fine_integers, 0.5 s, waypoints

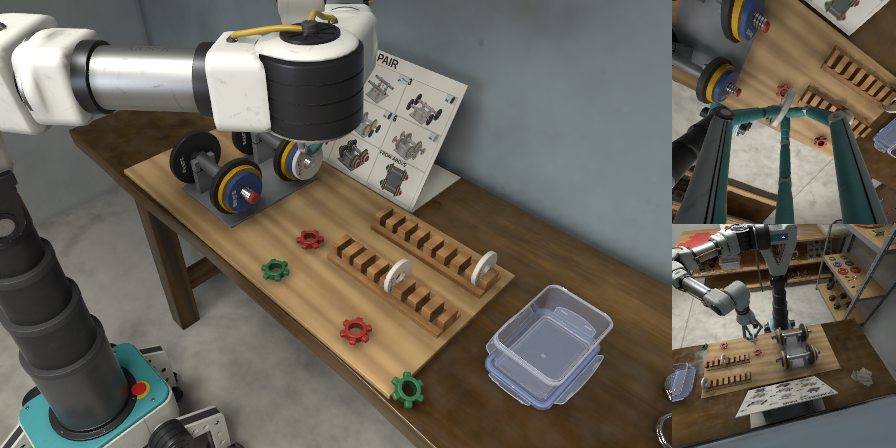R 489 -245 239, 0 0 -100, 0 -100 0, 5, tips 0 -12 199, 5 5 197, -5 5 197. Base. Camera -70 -882 797, 53 53 -66, 71 -71 0
48929,-24475,23903,-31409,20,-52,464,0,-1199,19865,485,522,19723,-469,524,19709,0,0,0

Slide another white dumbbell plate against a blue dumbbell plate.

46618,-2791,23954,-31368,21,-32,0,0,186,19371,-545,-357,19228,553,-358,19216,11,-3,4
